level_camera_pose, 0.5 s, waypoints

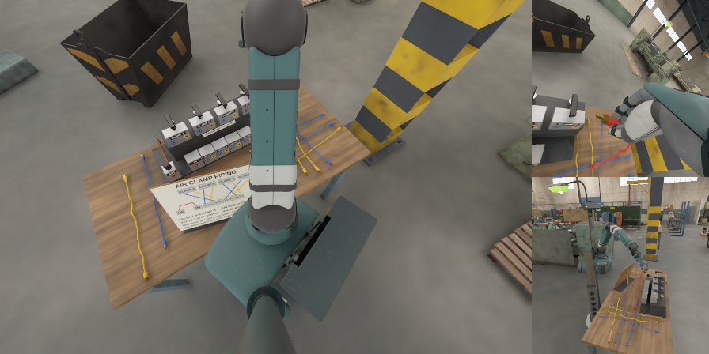R -10 519 790, -4 100 7, 5 -7 100, 9, tips 15 32 124, 22 56 126, 5 57 125. Base. Head -51 63. Camera 1811, 0 89 45, 100 0 0
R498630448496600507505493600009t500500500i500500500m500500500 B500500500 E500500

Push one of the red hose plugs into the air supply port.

R498630448496600507505493600000t502522491i498483493m499493496 B500500501
